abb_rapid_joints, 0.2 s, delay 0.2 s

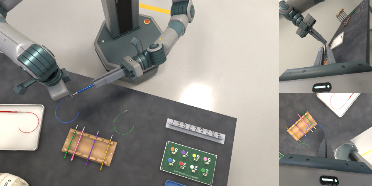R joints 101 67 -89 90 94 -102 114, 582 -522 1017, 0 0 -100, -100 0 0, 2. L joints 48 -14 -50 73 -90 38 86, 582 -408 1008, 0 -100 1, -76 -1 -66, 13. Torso joints 653. Camera 947 -422 1775, -31 17 -94, 48 88 0
T_ROB_R: MoveAbsJ [101.3,67.1,-88.6,90.3,94.2,-101.8,113.7], vmax, fine, tool0;
T_ROB_R: g_MoveTo 2.4;
T_ROB_L: MoveAbsJ [47.9,-13.5,-49.8,72.8,-89.9,38.4,85.7], vmax, fine, tool0;
T_ROB_L: g_MoveTo 13.4;
Set_torso [653.1];

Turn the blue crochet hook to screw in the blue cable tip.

T_ROB_R: g_MoveTo 0.5;
T_ROB_L: MoveAbsJ [48.1,-13.6,-49.6,72.7,-90.4,38.9,148.2], vmax, fine, tool0;
